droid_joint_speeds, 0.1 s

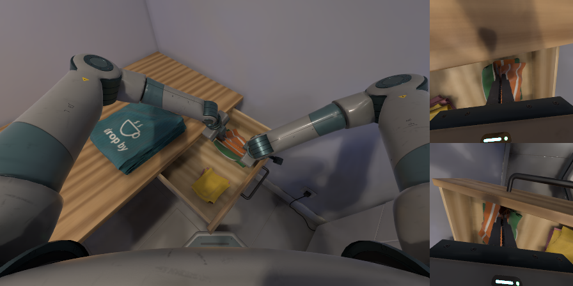R joints 81 31 -125 121 -146 71 -121, 538 -159 738, 43 -4 -90, -71 61 -36, 5. L joints 85 11 -122 89 66 -41 142, 639 -42 738, 25 -26 -93, 71 -61 36, 4. Torso joints 710. Base. Head 0 55. Camera 128 -1 1424, 57 0 -82, 0 -100 0

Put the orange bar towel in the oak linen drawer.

[-0.13, -0.17, -0.03, 0.00, -0.13, 0.23, 0.15, 0.97, -0.23, 0.21, 0.21, 0.21, -0.47, -0.17, 0.13, 1.00, 0.002, 0.000, 0.000, 0.00, 0.00, 0.00]
